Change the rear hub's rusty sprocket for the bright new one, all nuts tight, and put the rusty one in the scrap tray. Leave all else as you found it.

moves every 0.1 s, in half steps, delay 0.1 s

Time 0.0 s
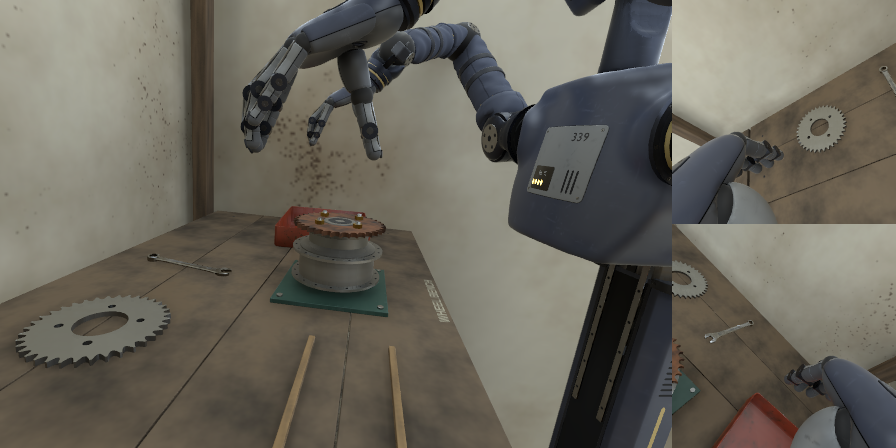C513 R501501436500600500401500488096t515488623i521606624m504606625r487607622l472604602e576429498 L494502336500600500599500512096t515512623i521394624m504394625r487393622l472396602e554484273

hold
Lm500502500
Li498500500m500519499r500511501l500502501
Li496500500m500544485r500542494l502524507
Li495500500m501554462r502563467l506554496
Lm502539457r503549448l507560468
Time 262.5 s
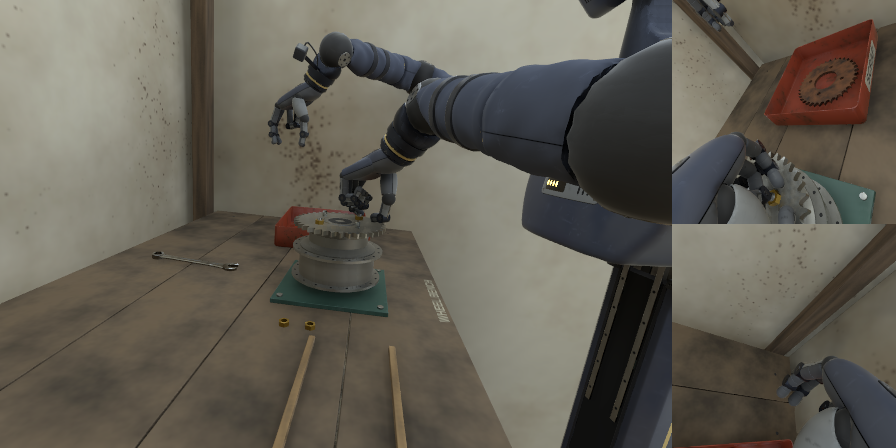C513 R470502459500600500414500551061t515509624i524584625m506585625r490540566l479539559e553454501 L513534396497600504567505426008t517469607i518437608m506457574r490460566l479460559e543496297

L464500478i500500501
L496502471i500499500
L532504480t496496498
L547502500t499499499
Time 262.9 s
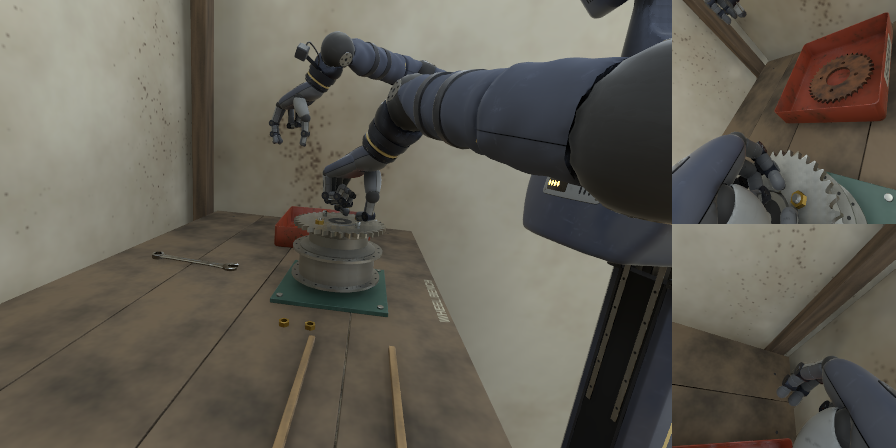C513 R470502459500600500414500551061t515509624i524584625m506585625r490540566l479539559e553454501 L511534392497600504567505426008t517469607i518436608m506457574r490460566l479460559e545496293

L536498519
L503502528i501505499e487494523
L464502519i501506498
L452500499i500502499
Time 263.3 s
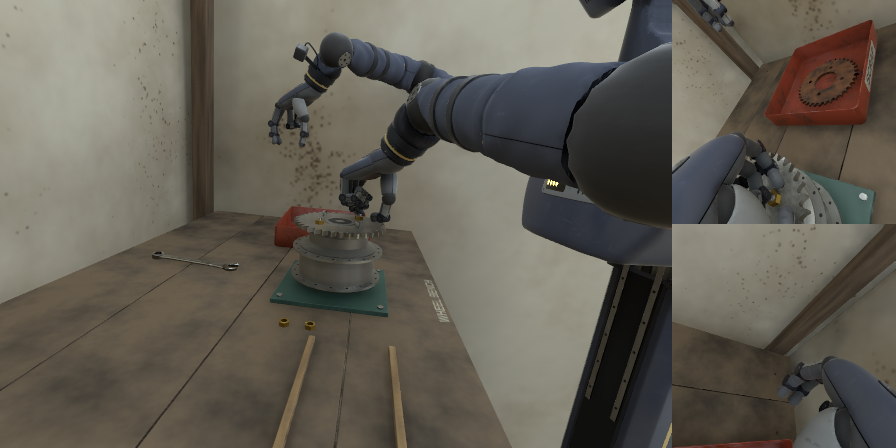C513 R470502459500600500414500551061t515509624i524584625m506585625r490540566l479539559e553454501 L511534396497600504567505426009t518470607i518437608m506457574r490460566l479460559e543496297

L464500478
L494502469t496496499i500499501
L528504476t495495498
L544502500t499499499
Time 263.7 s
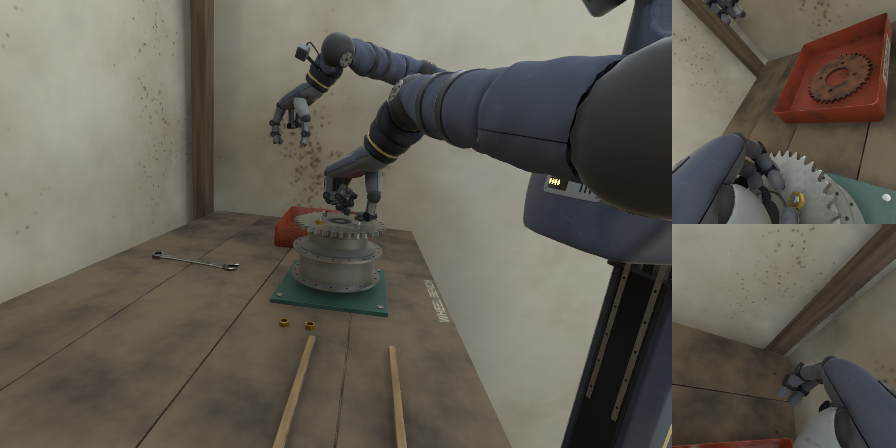C513 R470502459500600500414500551061t515509624i524584625m506585625r490540566l479539559e553454501 L510534392497600504567505426008t518470607i518437608m506457574r490460566l479460559e545496293

L536498519t499500500
L504500529i501505498
L465500520i501505498
L452500499i500501499
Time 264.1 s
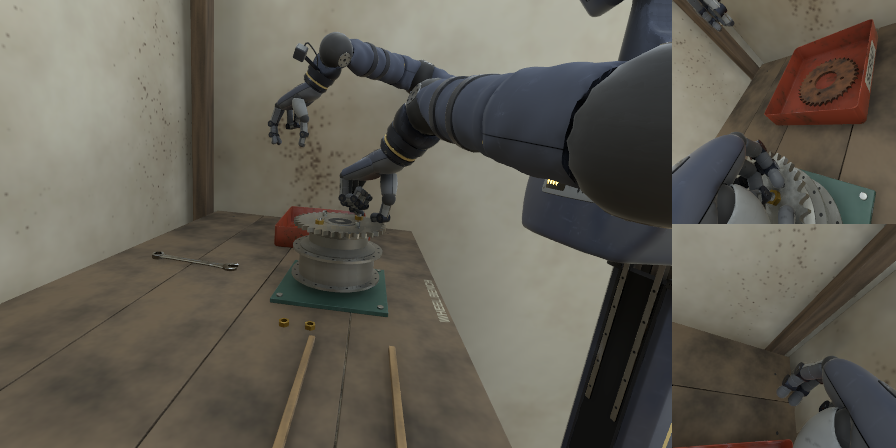C513 R470502459500600500414500551061t515509624i524584625m506585625r490540566l479539559e553454501 L511534396497600504567505426008t517470607i518437608m506457574r490460566l479460559e543496297

L460500480
L470502480
Lt496495497
Lt500499499
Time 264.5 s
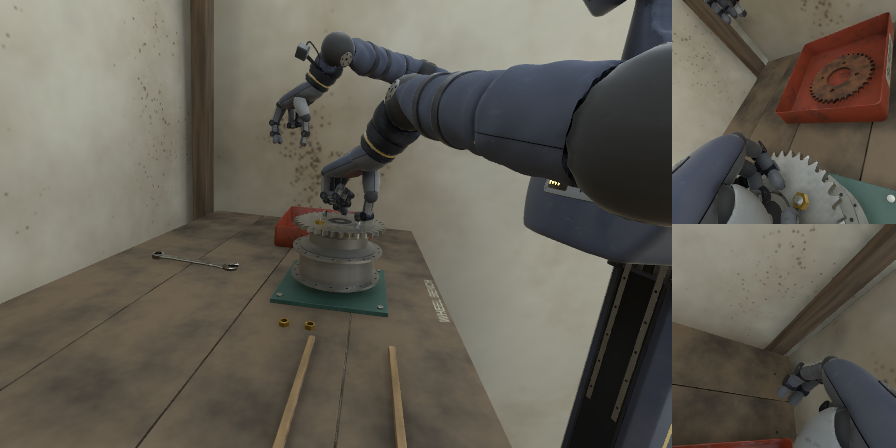C513 R470502459500600500414500551061t515509624i524584625m506585625r490540566l479539559e553454501 L506534393497600504567505426007t517469606i518437607m506457574r490460566l479460559e544497296

hold
hold
hold
L509498495500496500500e502492494
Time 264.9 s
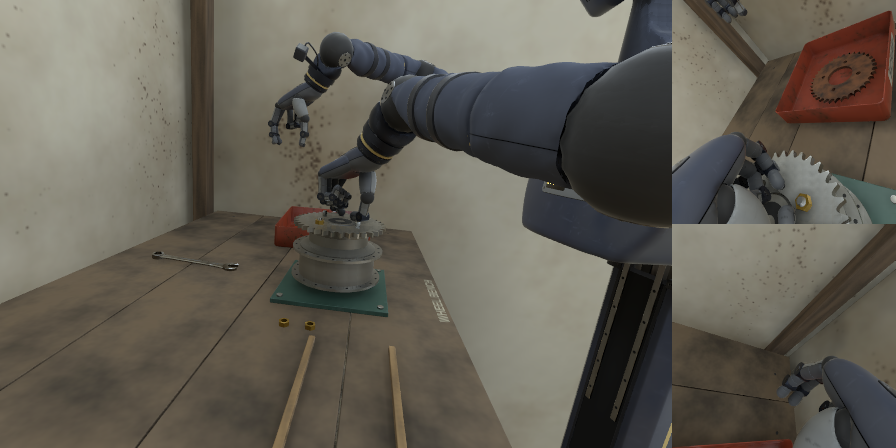C513 R470502459500600500414500551061t515509624i524584625m506585625r490540566l479539559e553454501 L506534394497600504567505426007t518469606i518437607m506457574r490460566l479460559e544497296

L519498495498492499500e503490490
L521498499497478497500e496492505
L517498504495462496500e487488523
L513500506495460496500
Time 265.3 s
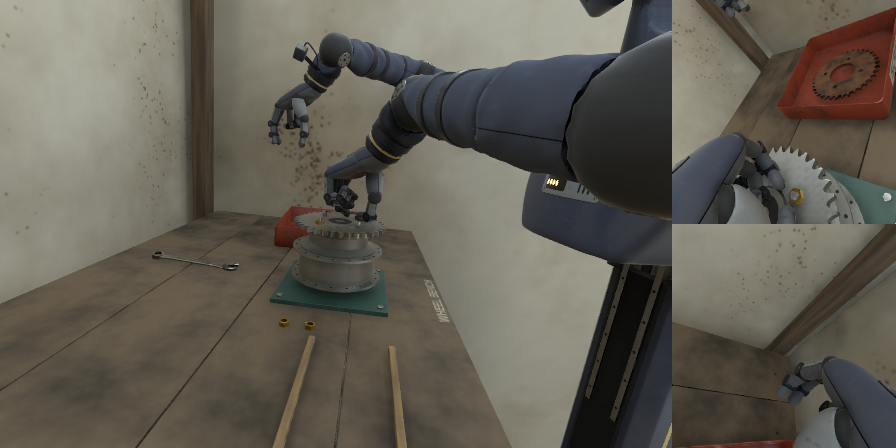C513 R470502459500600500414500551061t515509624i524584625m506585625r490540566l479539559e553454501 L509533393498600502576503435007t518469606i518437607m506457574r490460566l479460559e543494297

L508500506497466495500
L503500505497480497500
L502500501
L500500497500500500500
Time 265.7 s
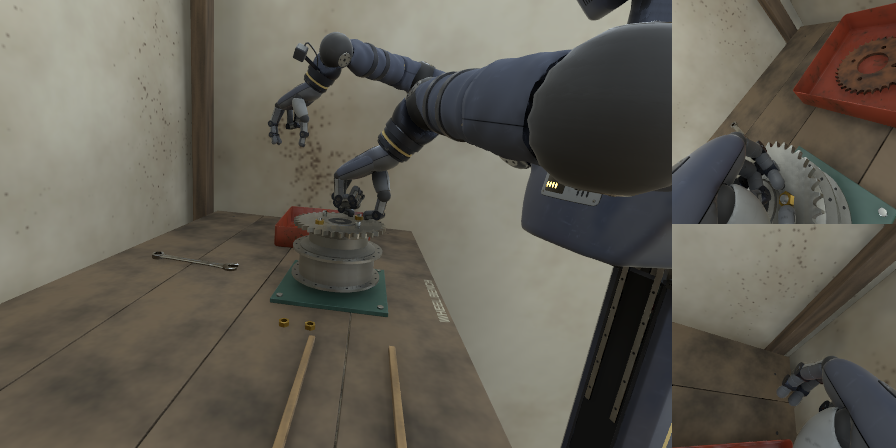C513 R470502459500600500414500551061t515509624i524584625m506585625r490540566l479539559e553454501 L511534394500600500588500452007t518469606i518437607m506457574r490460566l479460559e540493302

hold
L500500500t500496500i500504500
hold
Lt500496500i501505500
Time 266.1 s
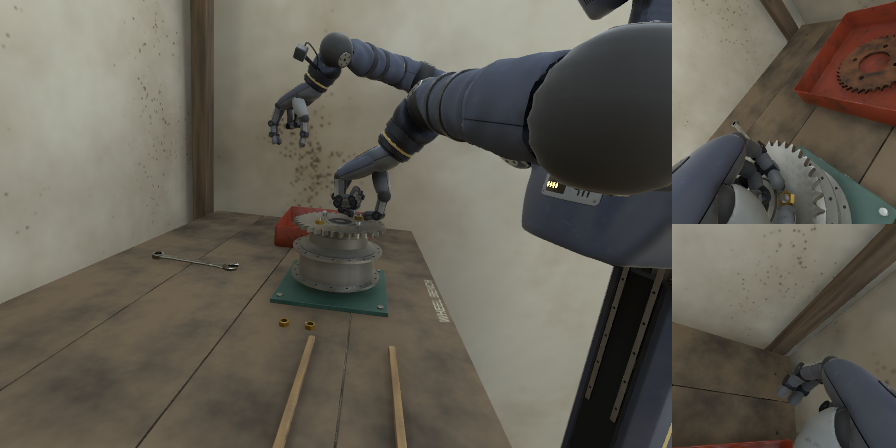C513 R470502459500600500414500551061t515509624i524584625m506585625r490540566l479539559e553454501 L511534394500600500588500452003t518466606i518439608m506457574r490460566l479460559e541493301

Li501505500
Lt500503500i501505500
Lt500500498i500503498
L500500500500506500500t500498498m500500498r500500498l500500499
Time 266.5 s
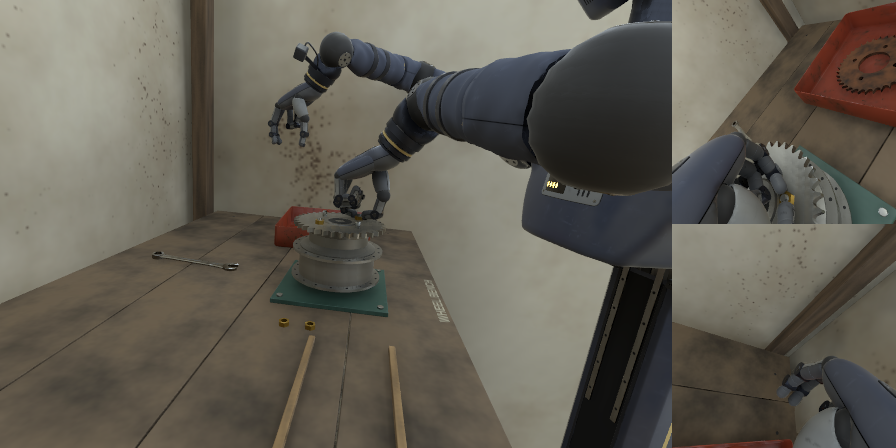C513 R470502459500600500414500551061t515509624i524584625m506585625r490540566l479539559e553454501 L511533394500600500588500452002t518467606i519442608m506457574r490460566l479460559e541493301

L503500500500536500500t500496499i500503498m500500497l500500498
L502500501500566500500i501504498r500500497
L502502501500580500500t500495498i501505498m500500498l500500498
L502502501500584500500i501506497m500500498r500499498l500500498
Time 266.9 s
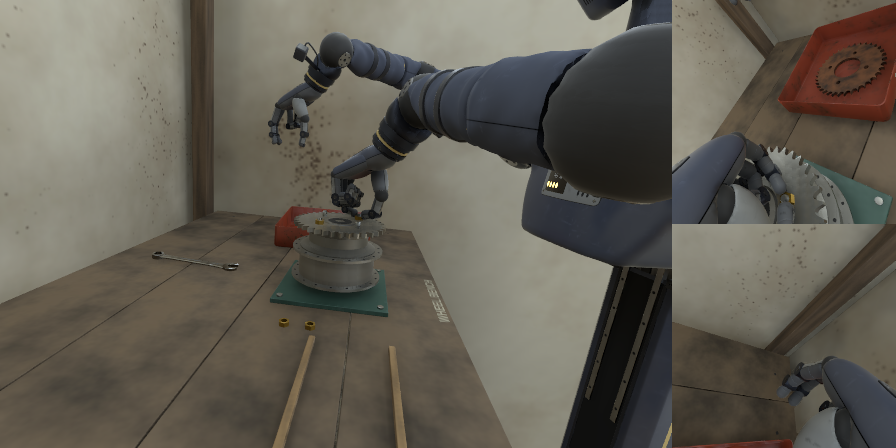C513 R470502459500600500414500551061t515509624i524584625m506585625r490540566l479539559e553454501 L511533394500600500561500421002t518466606i518441608m506457571r491460563l479460557e543495297

L503502503501586498500t500494497i501507497m500500498
L503502503501580498500i501508496m500500498r499499498
L502502501501550498500t500493497l500499499
Lt501492497i502509496m500500498
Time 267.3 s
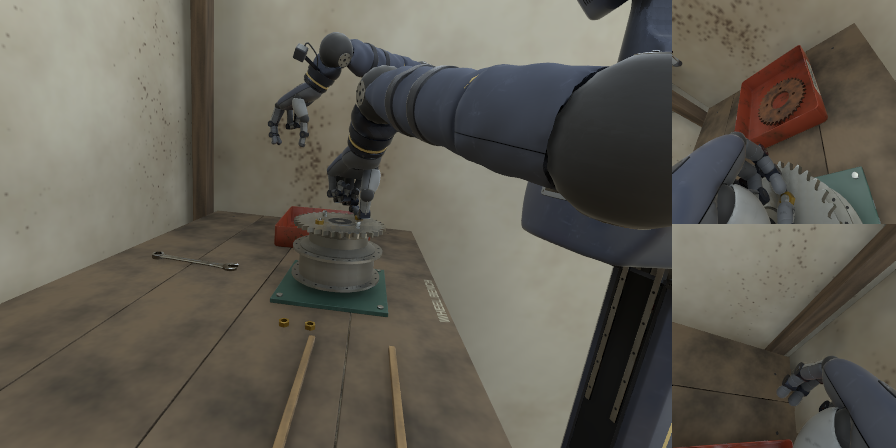C513 R470502459500600500414500551061t515509624i524584625m506585625r490540566l479539559e553454501 L511533395500600500514500401002t518466606i518442608m506456569r490459561l479460556e542498299

hold
L503502500500500500500t500491496i502510495r500500499l501500499
L503502500t500493497i501508496l500500499
Lt500498499i500503499
Lt500501500i500499500r500500501l500500501
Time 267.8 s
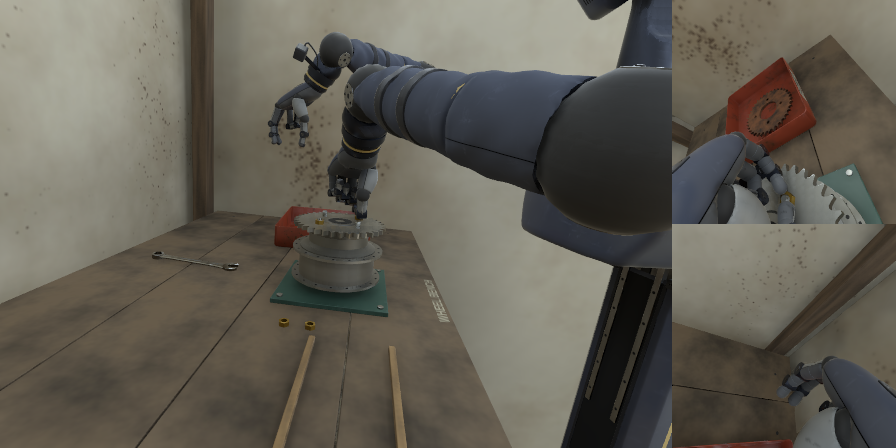C513 R470502459500600500414500551061t515509624i524584625m506585625r490540566l479539559e553454501 L511533395500600500511500401001t518466606i518442608m507456567r490459560l478459554e542499299

Lt500502500i500498500r500500501
Lt501504502i500496500
Lt500505502i499495500
Lt500504500i499495499m500500503r500500502l500500501
Lt499502499m500500505r500501503l500500502
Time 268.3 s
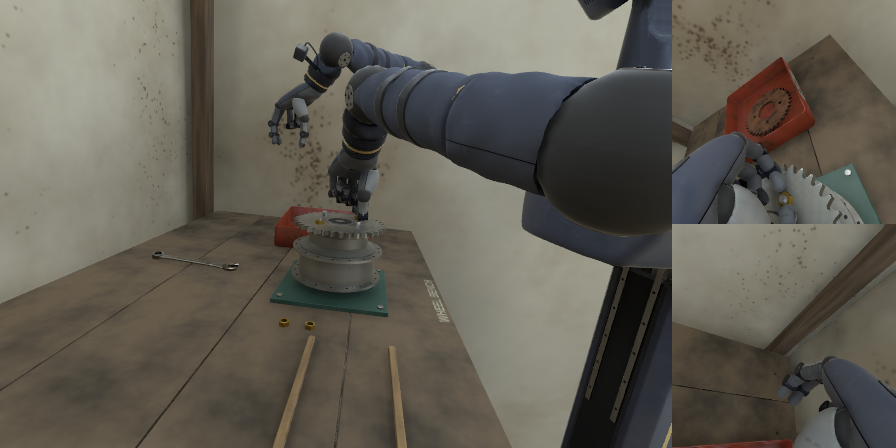C513 R470502459500600500414500551061t515509624i524584625m506585625r490540566l479539559e553454501 L511534395501600500511500401008t518470608i518437608m506456567r490459561l478460555e542499299

Li500498500m500500505r500501503
Lm500500504r500500502l500500502
L500500500500498500500r500500502
L500500500500484500500
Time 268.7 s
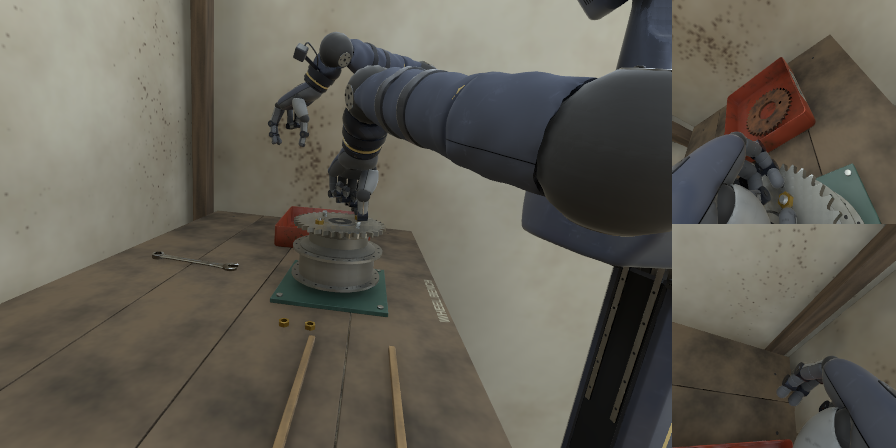C513 R470502459500600500414500551061t515509624i524584625m506585625r490540566l479539559e553454501 L511533395501600500511500401011t517471607i518435608m506457573r490460564l478460558e542499299

L501500498499470502500l501501501e505482488
L501500498499456502500
L501498498502446501500
L501500498502442501500
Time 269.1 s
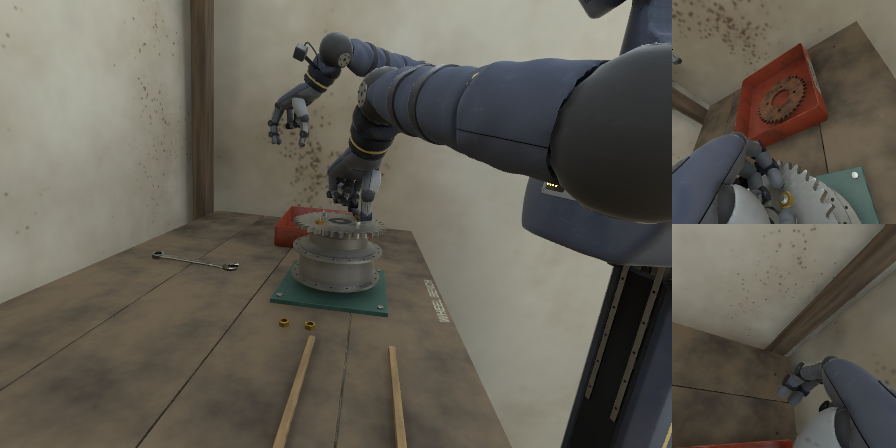C513 R470502459500600500414500551061t515509624i524584625m506585625r490540566l479539559e553454501 L511534394500600500542500409011t517471607i518435608m506457574r490460566l478461559e543495296

L500500497500440500500
L501500498500440500500l500500501
L503500500500444500500
L500500500500452500500
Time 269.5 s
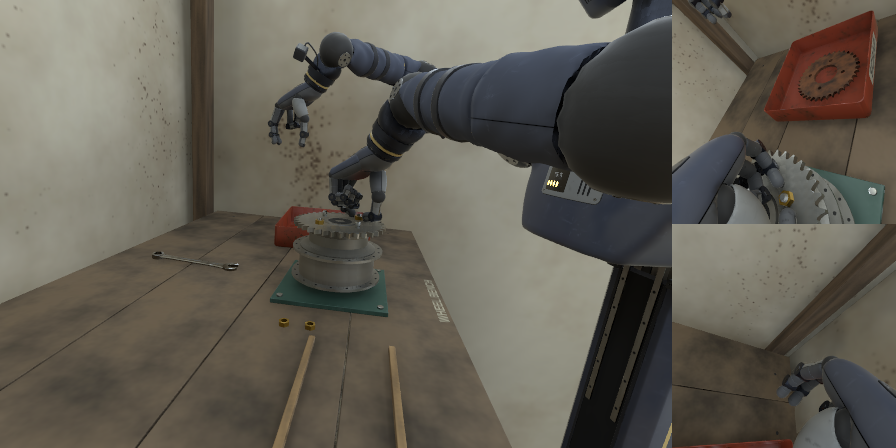C513 R470502459500600500414500551061t515509624i524584625m506585625r490540566l479539559e553454501 L511534394500600500573500432011t517471607i518435608m506457574r490460566l478461559e542493298

L500500500500460500500
L500500500500478500500
hold
hold
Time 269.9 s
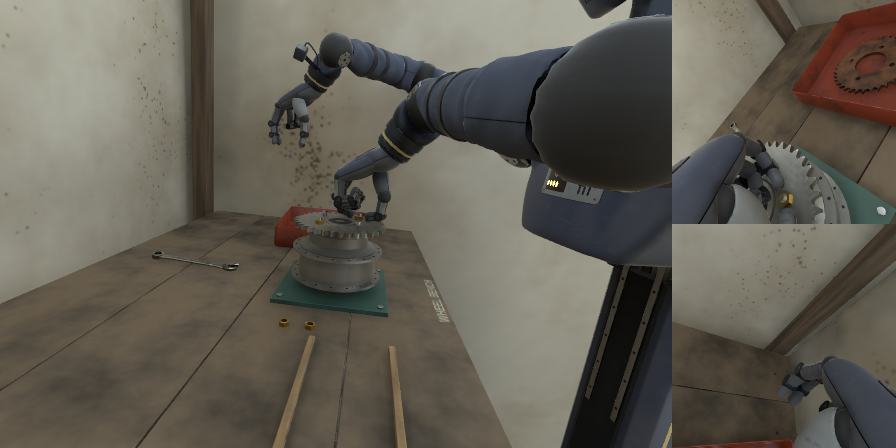C513 R470502459500600500414500551061t515509624i524584625m506585625r490540566l479539559e553454501 L511534394500600500587500451011t517471607i518435608m506457574r490460566l478461560e541493301

hold
Lt500495500i500505500
hold
Li500505500
Li501505500
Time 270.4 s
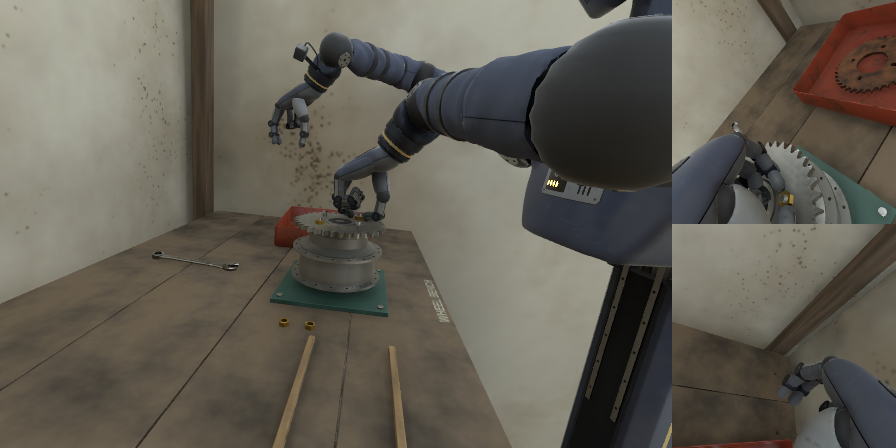C513 R470502459500600500414500551061t515509624i524584625m506585625r490540566l479539559e553454501 L511534394500600500587500451005t517467607i518439608m507457574r490460566l478461560e541493301

Lt500499500i501505500
Lt500503500i501505500
Lt501497497i501505497m500500499r500500499l501500499
Lt501490494i502510493m500500497r500500497l501500497
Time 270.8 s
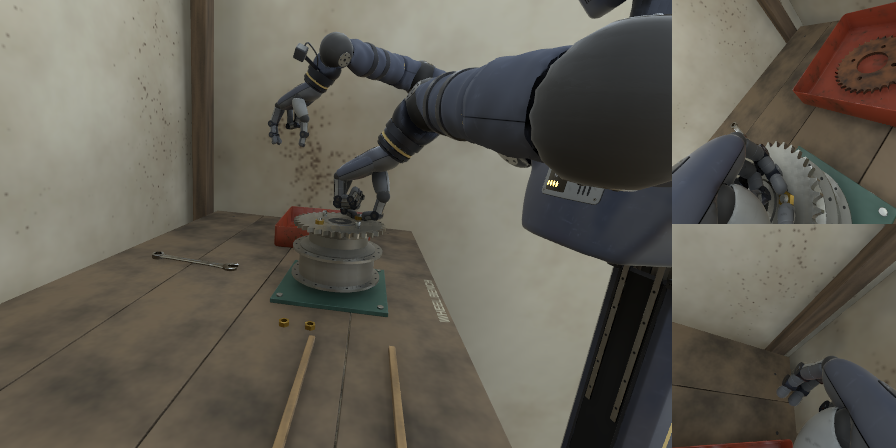C513 R470502459500600500414500551061t515509624i524584625m506585625r490540566l479539559e553454501 L511534394500600500587500451003t517468607i519443609m507457574r490460566l478461560e541492301

Lt502485492i503514490
Lm500500497r500500497l501500497
L503500500500514500500t501484492i503516490m500500497r500500497e505494488
L500500500500542500500m500500497l500500498
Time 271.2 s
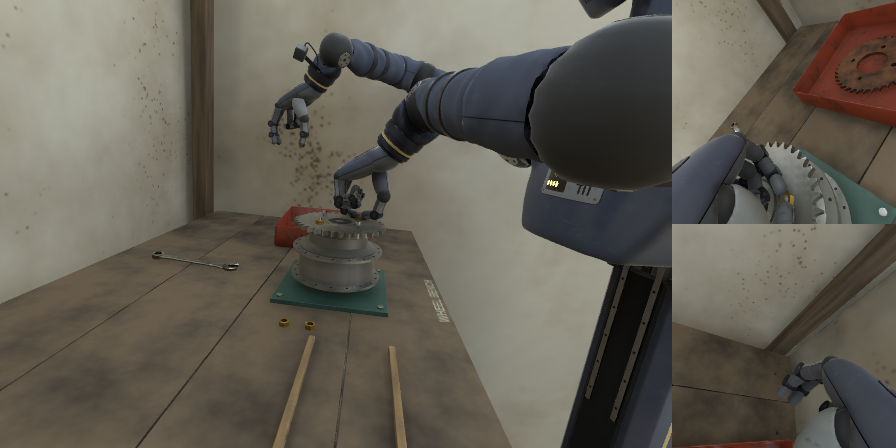C513 R470502459500600500414500551061t515509624i524584625m506585625r490540566l479539559e553454501 L511534394500600500586500449002t518466606i518443608m507457570r490460562l479460556e541492300

L502502501500562500500m500500497r500500497l500500498
L502502501500568500500i504517489m500500497l500500498
L502502501500570500500m500500497r500499497l500499498
L502502501500570500500
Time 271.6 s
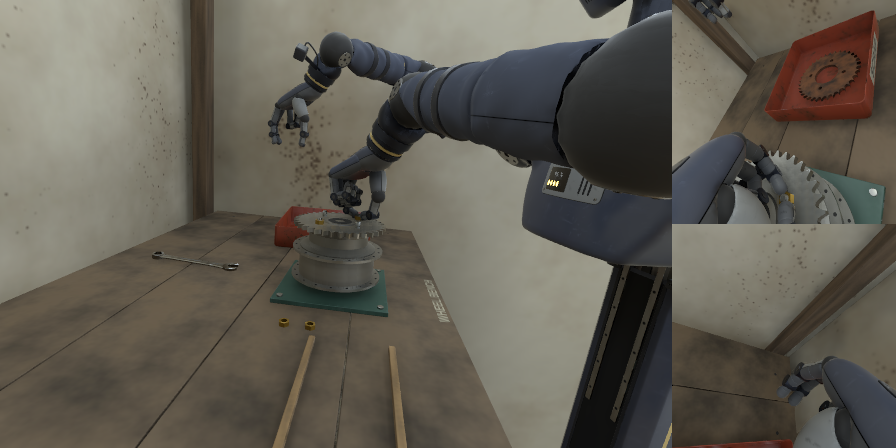C513 R470502459500600500414500551061t515509624i524584625m506585625r490540566l479539559e553454501 L511533394500600500555500417002t519466607i518442609m507457566r490460559l479460554e543494296

L503502503500554500500m500499498l500499498
L506502502501528498500
Lm500499498r500499499
hold
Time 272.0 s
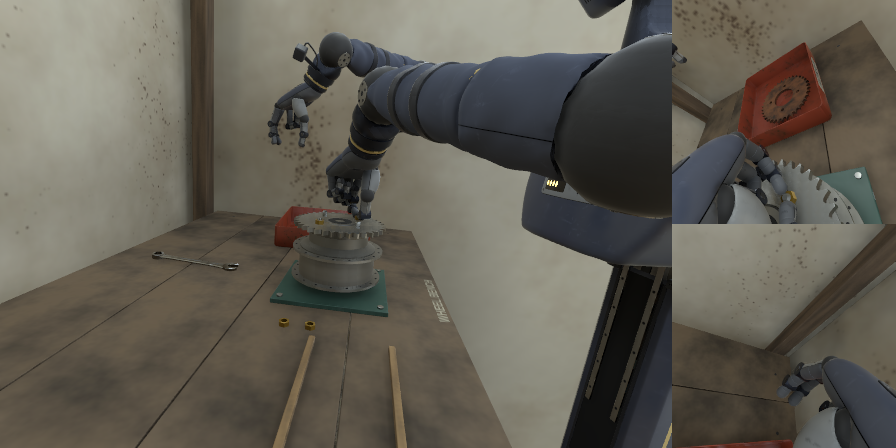C513 R470502459500600500414500551061t515509624i524584625m506585625r490540566l479539559e553454501 L510533394500600501527501404002t519466607i518442609m507456564r490459557l478459552e543496297

hold
L503498500500500500500i504518487r499499499l500499499
hold
hold
hold
L501500498
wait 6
Lt498485491r500499500
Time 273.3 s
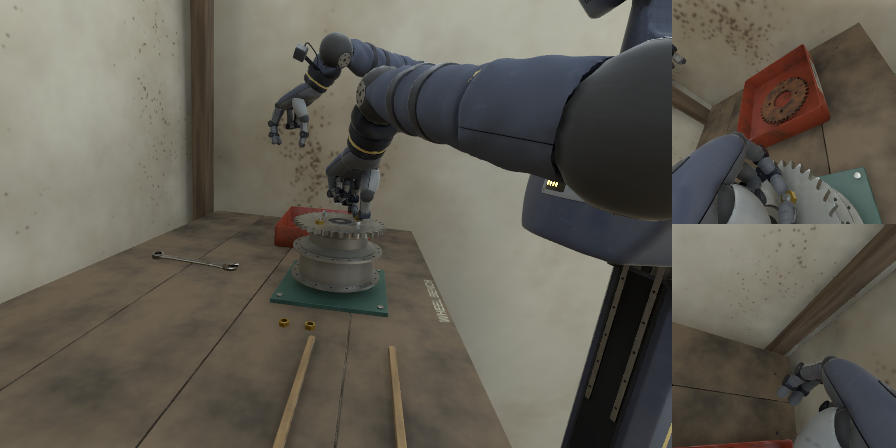C513 R470502459500600500414500551061t515509624i524584625m506585625r490540566l479539559e553454501 L510533394500600501527501404002t519466606i518442610m507455563r490458556l478458551e543496297

Lt498488493i503515489
L503502500t500495498i501506497
L504504501t502501500i499500500r500501500
L507504501t502502500i499498500
Lt502504502i500496500
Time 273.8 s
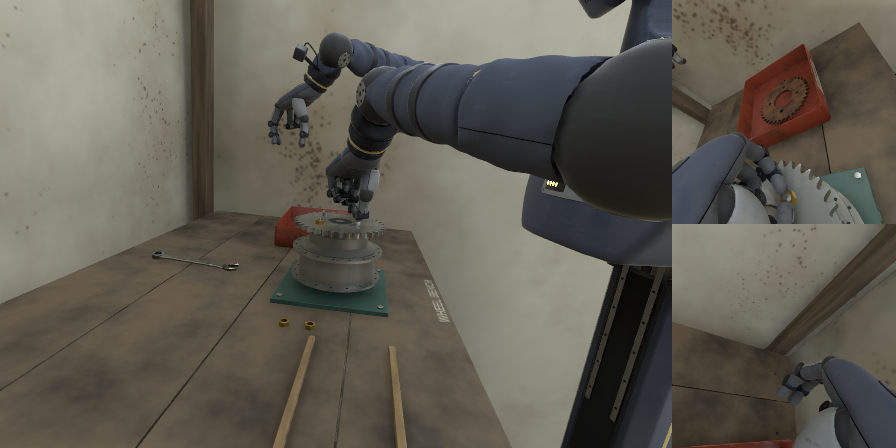C513 R470502459500600500414500551061t515509624i524584625m506585625r490540566l479539559e553454501 L510533394500600501527501404003t518466606i518441610m507455563r490458556l478458551e543496297

L503502500497500500500t501505502i500496500
Lt499506500i499491499m500501505r500501502l500501501
L500500500500500500500t499503499i499492499m500501506r500501506l501502505
Lt498501499i499494499m500500506r500501505l501501504
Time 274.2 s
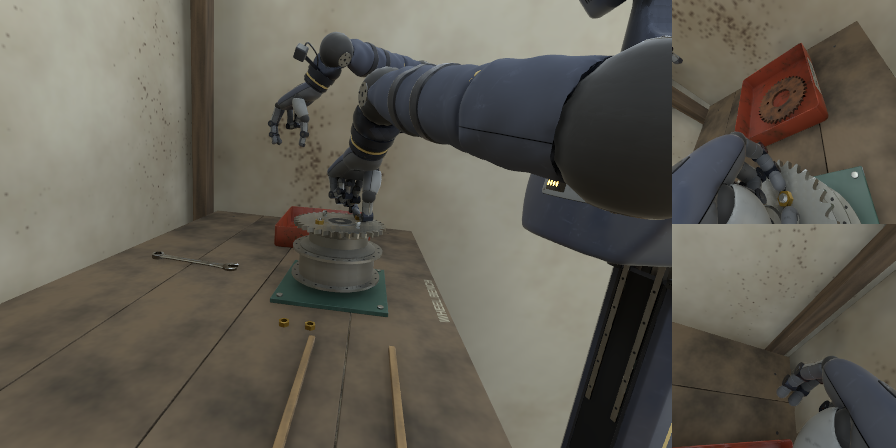C513 R470502459500600500414500551061t515509624i524584625m506585625r490540566l479539559e553454501 L511534394500600499527499404012t519473607i518434609m507456566r490459557l478459551e543496297

Li500499499m500500506l501501505
Li500502500m500500505r500500502l500501504
Li500503500r500500502l500501504
Lr500500502l500500502
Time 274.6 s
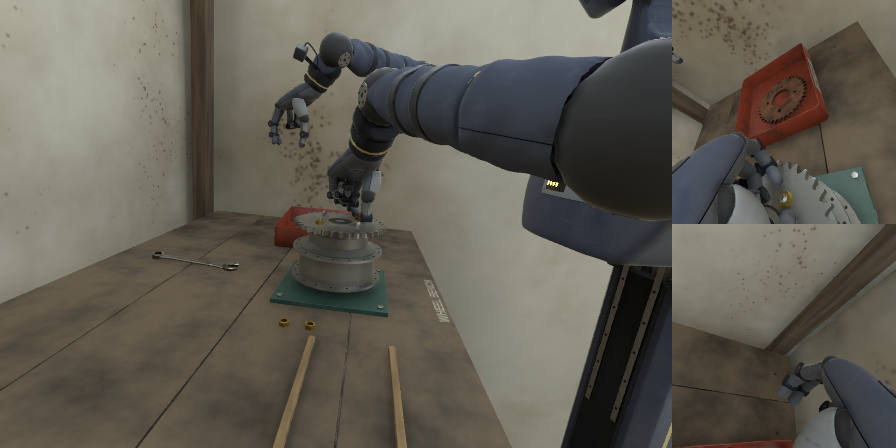C513 R470502459500600500414500551061t515509624i524584625m506585625r490540566l479539559e553454501 L511534394500600500527500404013t517473607i517432608m507456573r490460562l478461558e543496297

L500494500m500500501r500500502l501500501
L498486499r500500502
L496476489500496500500r500500502
L490470474500490500500
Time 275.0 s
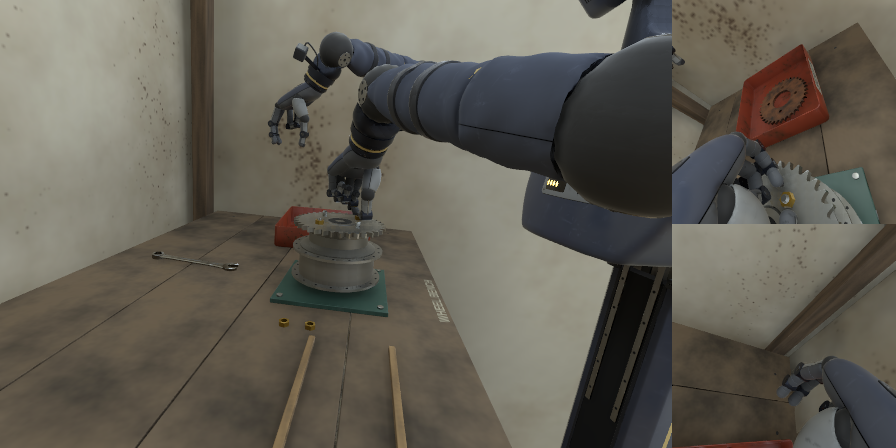C513 R470502459500600500414500551061t515509624i524584625m506585625r490540566l479539559e553454501 L511532394500600500527500404012t517472607i517434608m507456574r490460565l479461559e543494296

L479474449500480500500
L469484428500470500500
L462492411500466500500
L461498406500464500500e540490442
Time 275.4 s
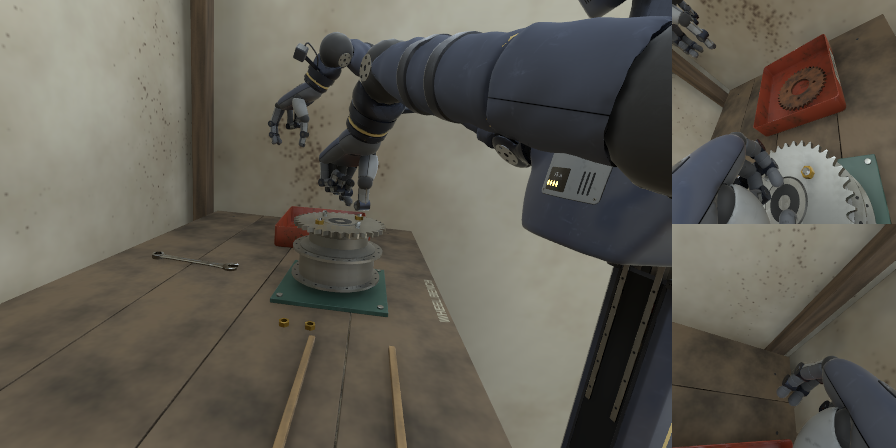C513 R470502459500600500414500551061t515509624i524584625m506585625r490540566l479539559e553454501 L505527382500600500544500410012t517473607i517434608m507456574r490460566l479461559e549492287

L464508408500464500500
L466518415500468500500
L473540432500478500500
L480566445498488499500
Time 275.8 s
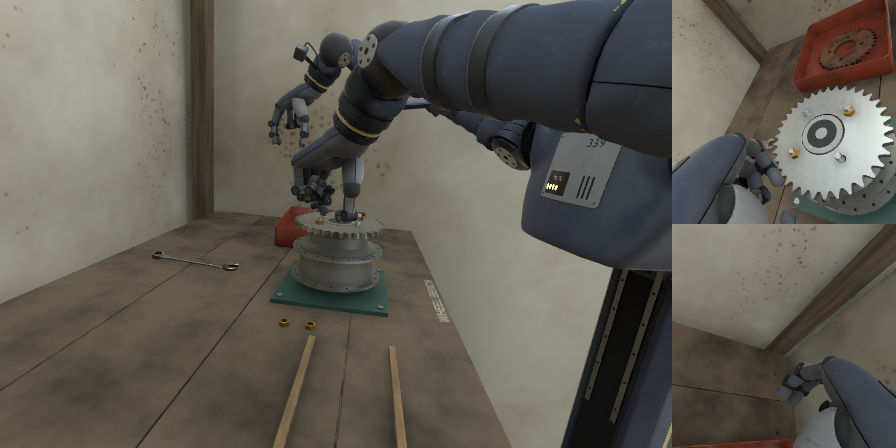C513 R470502459500600500414500551061t515509624i524584625m506585625r490540566l479539559e553455501 L497532361500600501566500425013t517473607i517434608m507456574r490460566l479461559e557494277

L487580456
L492582465499498502500
L495566475e516522490
L497544485
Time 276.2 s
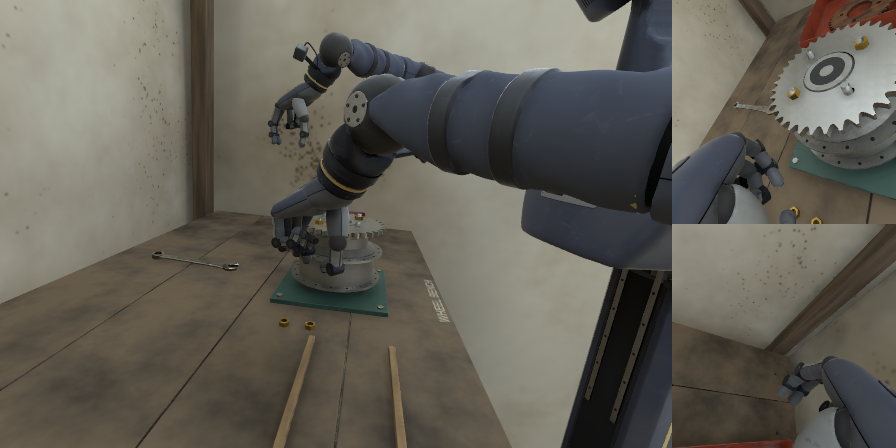C513 R470502459500600500414500551061t515509624i524584625m506585625r490540566l479539559e553455501 L495547353501600500568500426013t517473607i517434608m507456574r490460566l479461559e562501273

L498522493
hold
hold
hold
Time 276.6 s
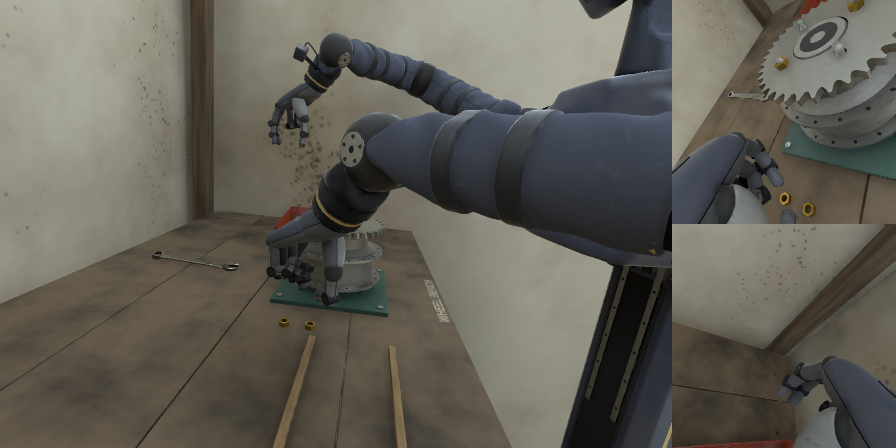C513 R470502459500600500414500551061t515509624i524584625m506585625r490540566l479539559e553454501 L494551352500600500568500426012t517473607i517434608m507456574r490460566l479461559e562502273

hold
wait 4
L503508500500502500500
L503522500500504500500
L501536498500506500500
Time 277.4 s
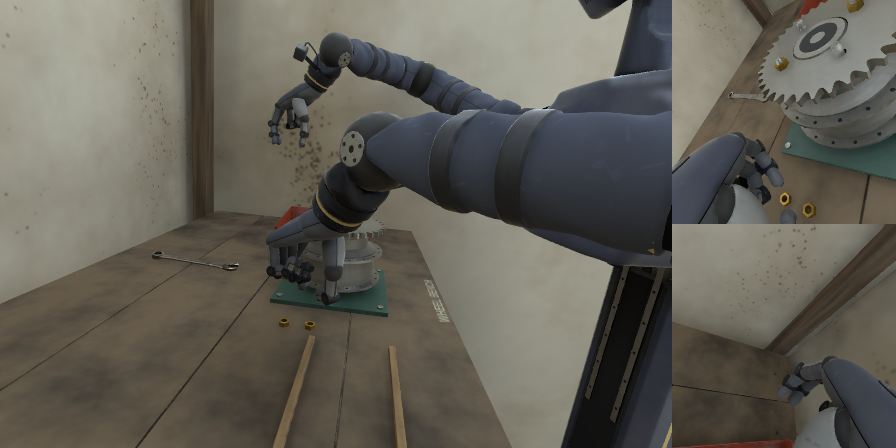C513 R470502459500600500414500551061t515509624i524584625m506585625r490540566l479539559e553454501 L495552352500600500567500426012t517473607i517434608m507456574r490460566l479461559e562503273

L501544498500508500500
L501542498
L502534501500502500500
L500520500
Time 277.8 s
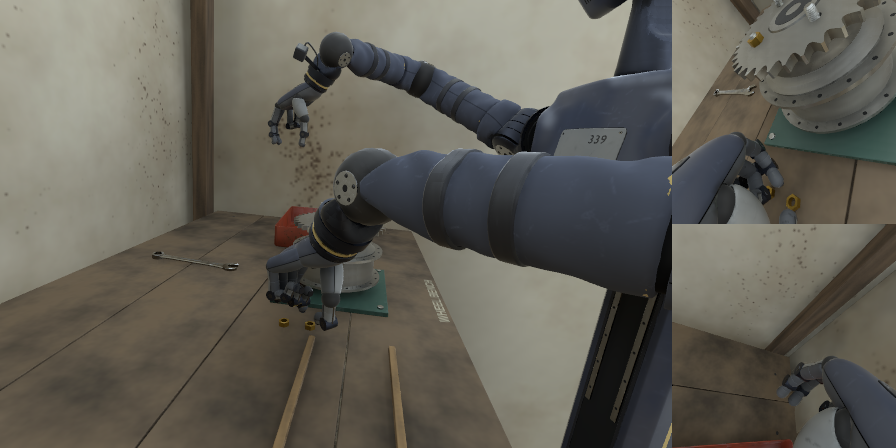C513 R470502459500600500414500551061t515509624i524584625m506585625r490540566l479539559e553454501 L495561352500600500564500423012t517473607i517434608m507456574r490460566l479461559e563507274

L501512498
hold
L500502500
hold
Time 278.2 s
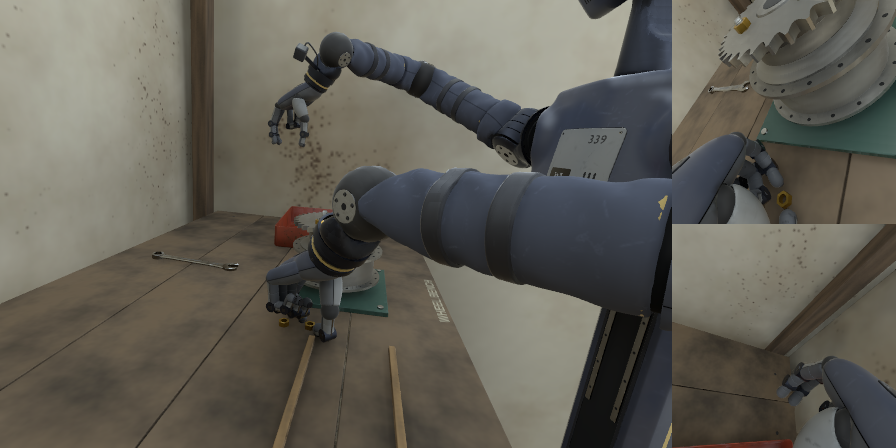C513 R470502459500600500414500551061t515509624i524584625m506585625r490540566l479539559e553454501 L495563352500600500564500423012t517473607i517434607m507456574r490460566l479461559e563508274

hold
Lt500496500i500504501
Lt500495500
Li500505500
Lt500497500i500505500
Li500505500
